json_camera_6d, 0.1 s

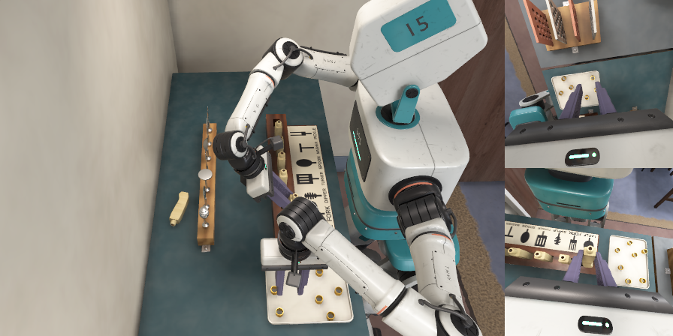R 96 88 1193, 56 53 64, 3 75 -66, 29. L 81 259 1006, 0 66 75, -100 2 -2, 32. Base. Camera 1106, 0 -66 -75
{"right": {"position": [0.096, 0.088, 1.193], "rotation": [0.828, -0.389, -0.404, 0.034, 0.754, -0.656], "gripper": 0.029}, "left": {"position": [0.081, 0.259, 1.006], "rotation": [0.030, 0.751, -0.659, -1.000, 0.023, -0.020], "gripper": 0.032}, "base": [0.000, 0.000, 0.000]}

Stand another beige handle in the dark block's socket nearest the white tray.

{"right": {"position": [0.097, 0.088, 1.194], "rotation": [0.828, -0.383, -0.410, 0.030, 0.760, -0.649], "gripper": 0.019}, "left": {"position": [0.081, 0.259, 1.006], "rotation": [0.030, 0.751, -0.659, -1.000, 0.023, -0.020], "gripper": 0.032}, "base": [0.000, 0.000, 0.000]}
